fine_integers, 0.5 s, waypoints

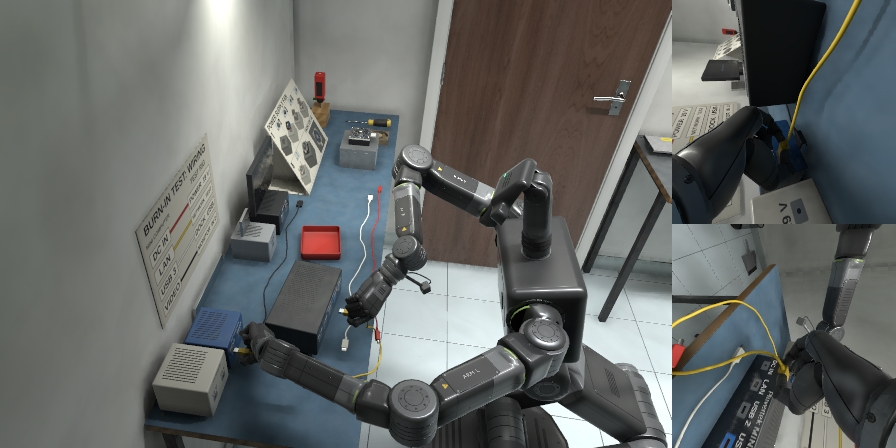R 500 102 105, 72 -5 -69, 7 100 0, 4, tips 18 33 107, 18 58 109, 6 45 62, -10 43 56, -22 42 51. L 747 210 37, 72 -3 -69, 5 100 0, 4, tips 17 -33 106, 18 -59 108, 6 -45 62, -10 -44 55, -22 -42 50. Base. Camera 415 1005 1112, 11 -78 -62, -99 -15 2
50050,10178,10499,819,23360,-409,385,1799,3275,10715,1816,5801,10899,644,4519,6151,-1034,4343,5583,-2191,4220,5077,74662,21012,3725,580,23374,-210,377,1741,-3306,10642,1816,-5868,10818,642,-4498,6240,-1034,-4369,5487,-2200,-4238,4995,0,0,0

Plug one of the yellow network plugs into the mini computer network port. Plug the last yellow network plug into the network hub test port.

50070,10167,10486,821,23365,-408,0,1900,4484,10112,2017,4600,10195,642,4521,6142,-1080,4300,5500,-2158,4212,5042,74930,20438,3696,580,23369,-201,0,1705,-4025,10249,2034,-4767,10115,640,-4509,6206,-977,-4230,5593,-2219,-4223,4983,6,0,-3
